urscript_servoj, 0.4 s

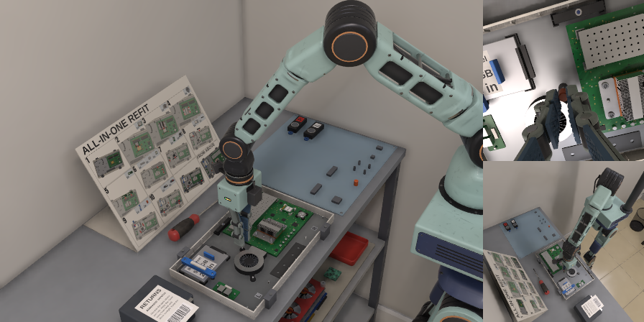R joints -33 48 -10 100 13 33 15, 488 213 57, 0 0 -100, 0 -100 0, 10. Torso joints 443. Base. Camera -136 1072 1077, 47 -65 -60, -83 -56 -3
servoj([-0.5689, 0.8368, -0.1743, 1.7448, 0.2324, 0.5802, 0.2574])
rq_move(236)
set_torso([0.443])
set_base([0.000, 0.000, 0.0000])

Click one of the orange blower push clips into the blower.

servoj([-0.5636, 0.8582, -0.1686, 1.7389, 0.2348, 0.5636, 0.2537])
rq_move(255)
set_base([0.000, 0.000, 0.0001])
